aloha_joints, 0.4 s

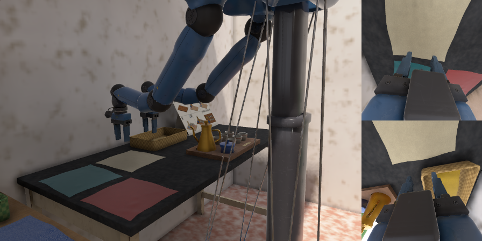R joints -11 36 65 0 -100 -79, 632 -105 927, 1 0 -100, 100 0 1, 50. L joints -13 37 63 0 -99 -78, 633 91 926, 0 -1 -100, -100 1 0, 51. Torso joints 737. Base. Camera -397 995 1255, 59 -79 -18, -80 -59 -3
[-0.225, 0.644, 1.094, 0.002, -1.734, -1.356, 0.54, -0.191, 0.624, 1.130, 0.007, -1.747, -1.374, 0.53, 0.737, 0.000, 0.000, 0.000]

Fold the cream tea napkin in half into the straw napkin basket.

[-0.231, 0.645, 1.095, -0.002, -1.736, -1.351, 0.54, -0.186, 0.620, 1.137, 0.010, -1.749, -1.378, 0.53, 0.737, 0.001, 0.046, -0.001]
